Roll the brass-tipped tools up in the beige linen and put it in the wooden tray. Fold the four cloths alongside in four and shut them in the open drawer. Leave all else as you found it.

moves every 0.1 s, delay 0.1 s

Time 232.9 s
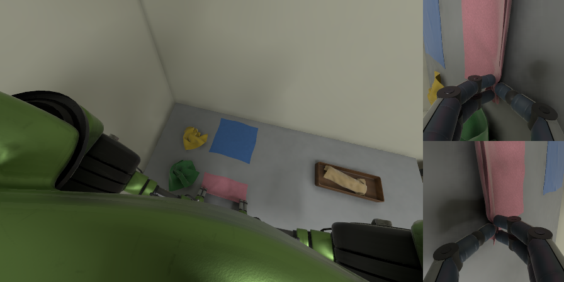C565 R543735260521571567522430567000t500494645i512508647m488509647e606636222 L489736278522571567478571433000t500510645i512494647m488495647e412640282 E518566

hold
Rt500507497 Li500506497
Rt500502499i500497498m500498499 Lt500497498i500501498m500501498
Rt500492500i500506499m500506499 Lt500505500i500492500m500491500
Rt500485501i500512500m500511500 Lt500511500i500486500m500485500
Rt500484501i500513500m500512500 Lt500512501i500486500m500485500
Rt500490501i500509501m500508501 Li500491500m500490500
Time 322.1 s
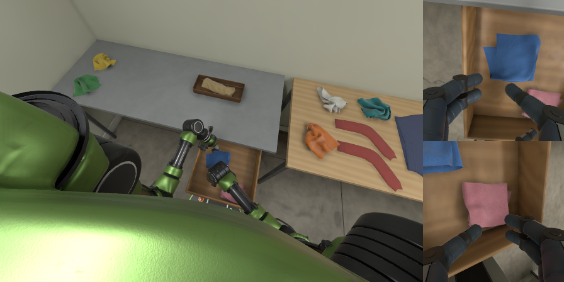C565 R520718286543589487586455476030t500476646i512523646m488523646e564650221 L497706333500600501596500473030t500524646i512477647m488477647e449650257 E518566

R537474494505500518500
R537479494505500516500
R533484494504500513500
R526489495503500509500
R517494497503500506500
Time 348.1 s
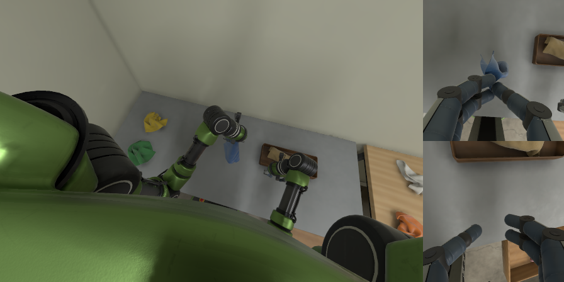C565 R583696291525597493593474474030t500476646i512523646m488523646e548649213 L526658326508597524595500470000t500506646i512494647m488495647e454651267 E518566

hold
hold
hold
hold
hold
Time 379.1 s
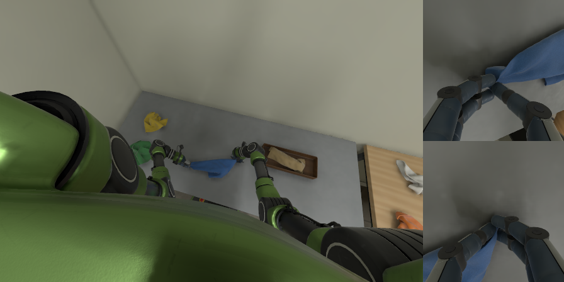C565 R544747331500600501594500466000t500495647i512505648m488508648e557649249 L462743320540591487586458472000t500506646i512494647m488495647e451651266 E518566

R500501498t500511495i500494496m500492496
Rt500513494i500493496m500490496
Rt500512495i500494497
hold
R500501498
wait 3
R499502497
hold
R499501497
hold
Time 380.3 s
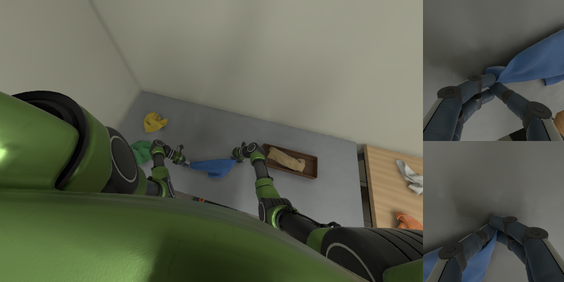C565 R543747330500600501594500466000t500496646i512504646m488507647e557649249 L462743320540591487586458472000t500506646i512494647m488495647e451651266 E518566

R499501497
hold
hold
R500502497
hold
R500501497
hold
hold
R500502498
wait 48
R501499498500500501500 L500499499500500501500
R501497498500500503500 L501497499501500502500
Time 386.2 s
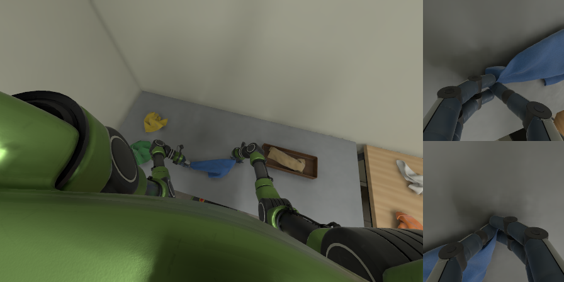C565 R543747330500600501594500466000t500497646i512504646m488507647e557649248 L462743320540591487586458472000t500506646i512494647m488495647e451651266 E518566

R501491497501499506500 L501495499502500505500
R502485497502499508500 L502492498503500508500
R503480496503498510500 L503489498503500511500
R504477496504498512500 L504486498504500512500
R505476495504498511500 L505484498504500512500
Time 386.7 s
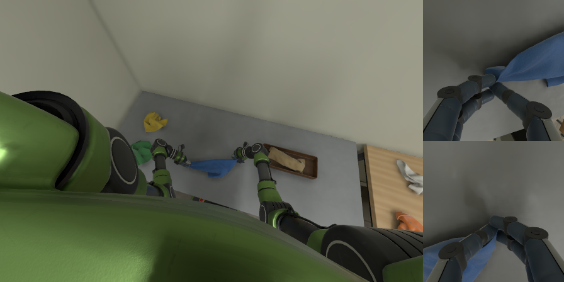C565 R543742329489599503594512468000t500497646i512504646m488507647e558650244 L462740320529595490591470471000t500506646i512494647m488495647e454650258 E518566

R506476494504499509500 L505483499504500509500
R507476493503499506500 L506482500504499506500
R507477491503500502500 L506481501504499502500
R508478491 L507480501
R509479489502501499500 L508479502503500499500
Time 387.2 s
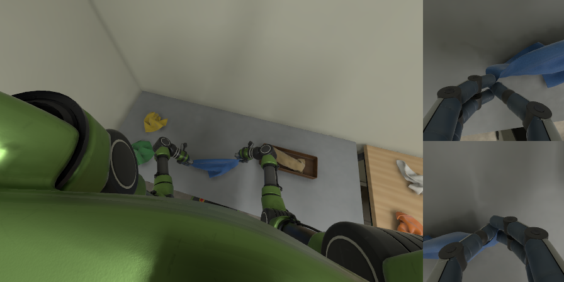C565 R546733327481598508593521470000t500497646i512504646m488507647e558650239 L464733320521598495593479470000t500506646i512494647m488495647e455650251 E518566

R510479488502500499500 L509479502
R510480487502500499500 L509479503503499499500
R511480487502500499500 L509479503
R511481487502501500500 L509479503502499499500
R510481486502501500500 L510479504502500499500
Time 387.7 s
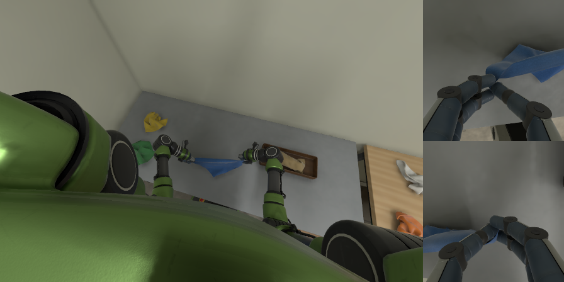C565 R550724322482598511593521470000t500497646i512504646m488508647e557651230 L468724322521598499593479470000t500506646i512494647m488495647e455649247 E518566

R509480486503501499500 L509479503503500499500
R508479486 L509478503
R508479487502500499500 L509478502502499499500
R507479487502500500500 L509478502502499499500
R507478488 L508478502502499499500
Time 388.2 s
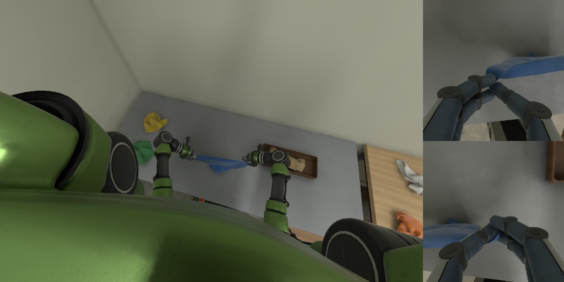C565 R554715317483597515593521470000t500497646i512504646m488507648e554650222 L472715324523597502593479470000t500506646i512494647m488495647e454648244 E518566

R507478487502500499500 L508478503502500499500
R507478488 L508478503502500499500
R506479487502501499500 L508479503502500499500
R506478487 L508479502502500499500
R505478487502501499500 L508479502502499499500
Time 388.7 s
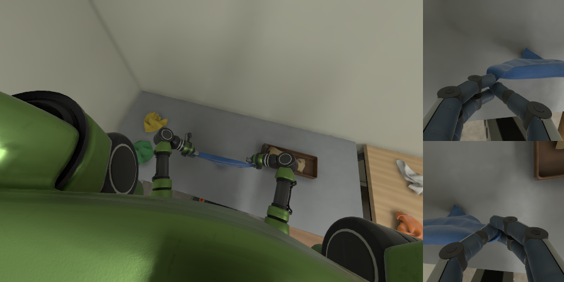C565 R557706311484597518593521470000t500497646i512504646m488507648e551649216 L476706325523597505593479470000t500506646i512494647m488495647e453648242 E518566

R505478487 L508478502502499499500
R505478487502500499500 L508478502
R505478487 L508478502502500499500
R505478487502500500500 L507478503502500499500
R504479487 L507478503502500499500
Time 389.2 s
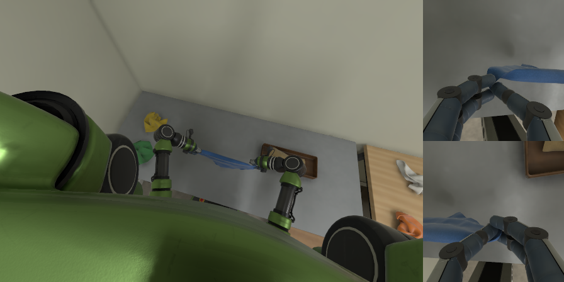C565 R559698307485597520593521470000t500497646i512504646m488507648e548649212 L479697327524597508593479470000t500506646i512494647m488495647e453648242 E518566

R504480488 L507480502
R503482489501500499500 L506482502501500499500
R502486492 L505486501
R501491494 L503490501501499500500
R501495497
